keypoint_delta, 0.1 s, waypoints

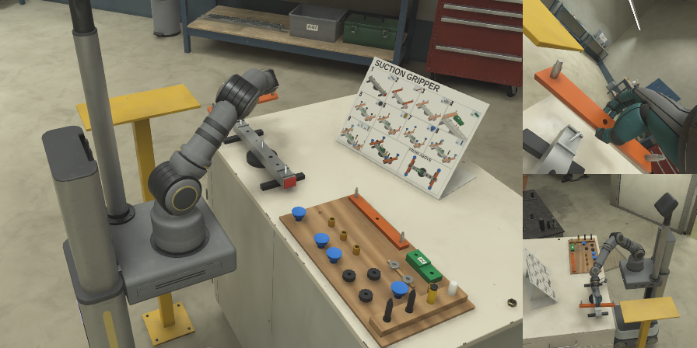R -55 850 1630, -12 94 32, -36 -34 87, 25, tips 12 20 104, 20 58 105, 5 58 104. Base. Camera 1885, 0 57 82, 100 -1 0

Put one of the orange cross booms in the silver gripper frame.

R483508530518500451525526427t502516496i500494499m499493498 B501500500
